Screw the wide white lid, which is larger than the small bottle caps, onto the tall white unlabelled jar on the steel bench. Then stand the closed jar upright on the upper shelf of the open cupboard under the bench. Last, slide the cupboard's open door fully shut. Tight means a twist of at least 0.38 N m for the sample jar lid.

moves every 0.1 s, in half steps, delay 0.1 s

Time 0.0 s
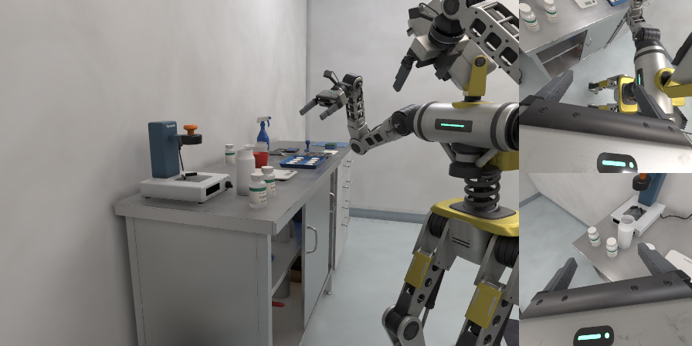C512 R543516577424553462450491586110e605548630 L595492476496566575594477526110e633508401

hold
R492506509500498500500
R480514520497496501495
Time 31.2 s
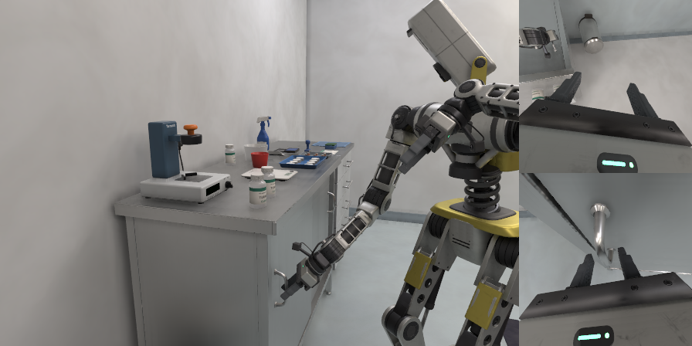C512 R514657517430571508511500599044e601591560 L580539452430571492468459415083e650512393

R504498500503500499500
R520486498506502499500
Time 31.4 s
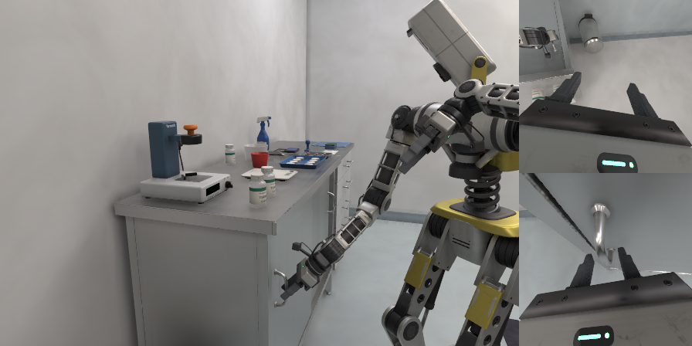C512 R514657517430571508511499599044e601591559 L580539452430571492468459415083e650512393

R538474496507506500510
R558462492
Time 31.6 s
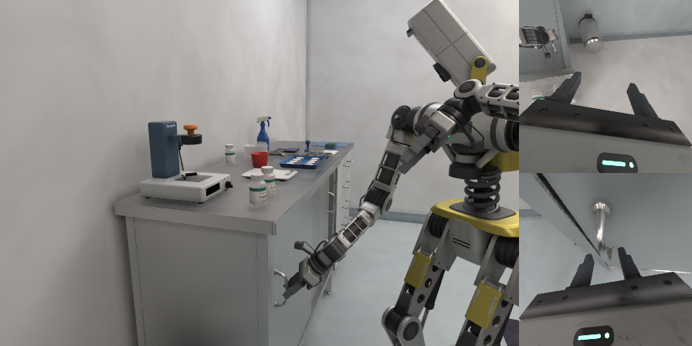C512 R517655517430571511512497599044e602592560 L580539452430571492468459415083e650512393

R571456486502502501520
R575454483500500500500
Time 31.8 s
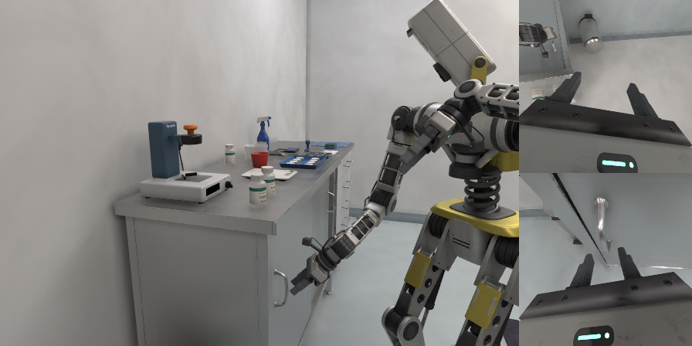C512 R524651516430570512513496599044e607593561 L580539452430571492468459415083e650512393

R567458484500500500526
R551468487
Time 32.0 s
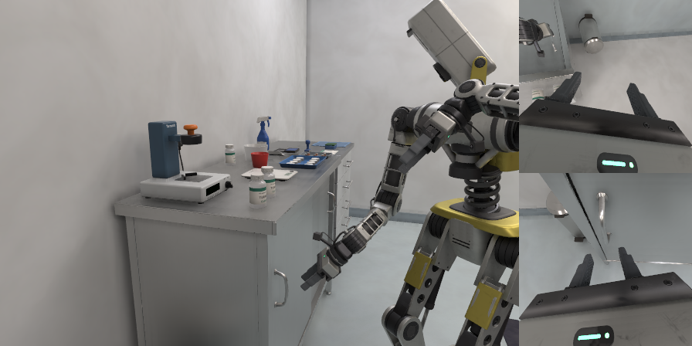C512 R532646514430570512513496599062e612594563 L580539452430571492468459415083e650512393

R533480490
R516490494
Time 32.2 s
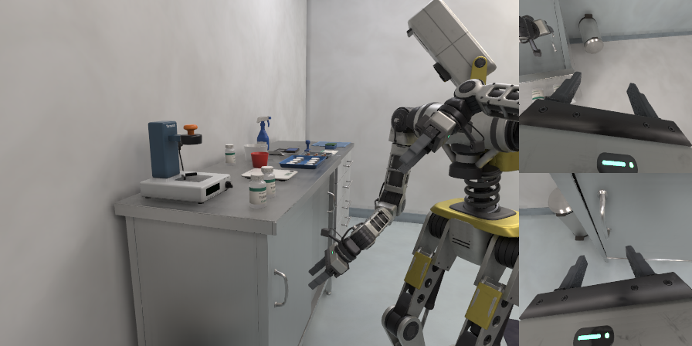C512 R537642513430570512513496599070e616595564 L580539452430571492468459415083e650512393

hold
hold
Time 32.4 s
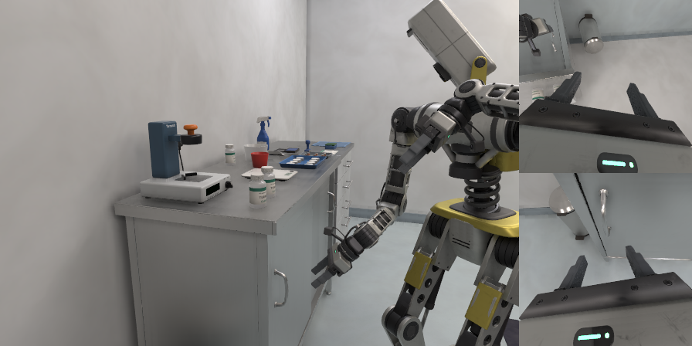C512 R539642512430570512513496599070e618595564 L580539452430571492468459415083e650512393

hold
hold
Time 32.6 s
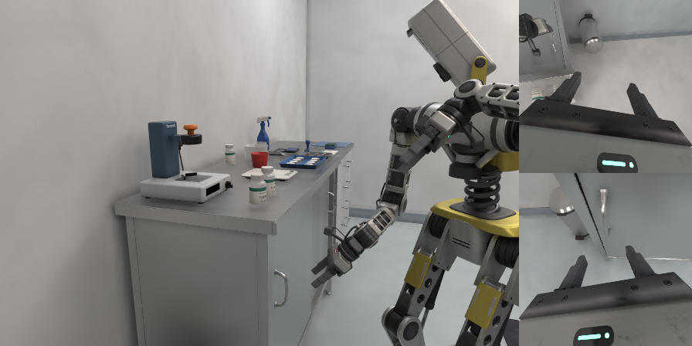C512 R539642512430570512513496599070e618595564 L580539452430571492468459415083e650512393

hold
hold
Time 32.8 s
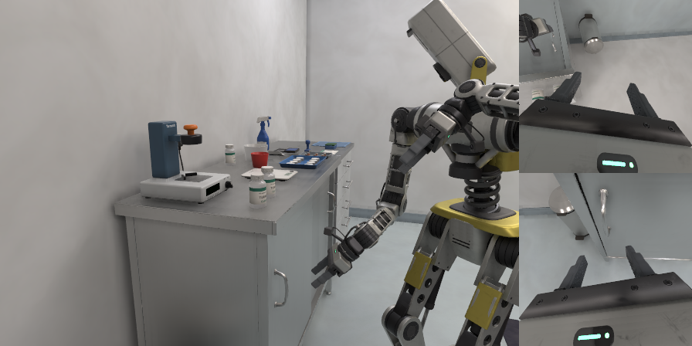C512 R538642512430570512513496599070e618595564 L580539452430571492468459415083e650512393

hold
hold
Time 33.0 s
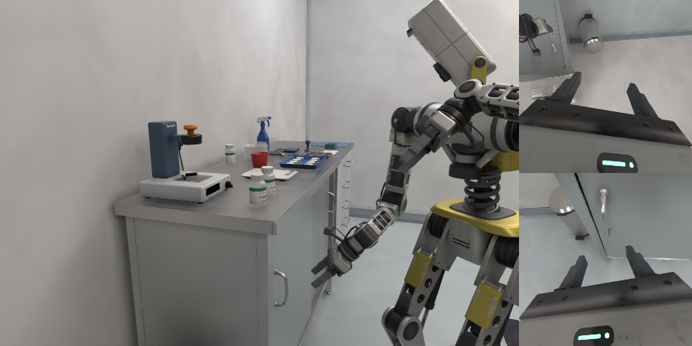C512 R538642512430570512513496599070e618595564 L580539452430571492468459415083e650512393

hold
hold
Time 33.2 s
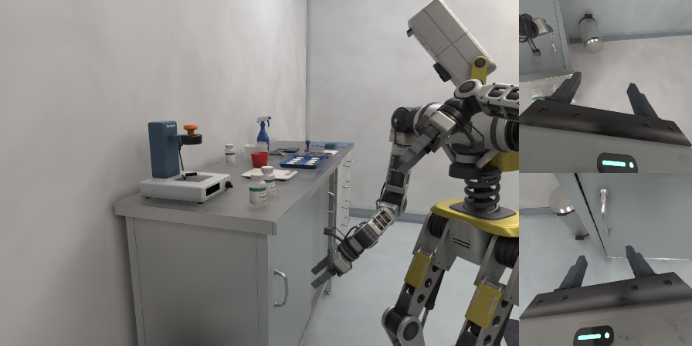C512 R538642512430570512513496599070e618595564 L580539452430571492468459415083e650512393

done
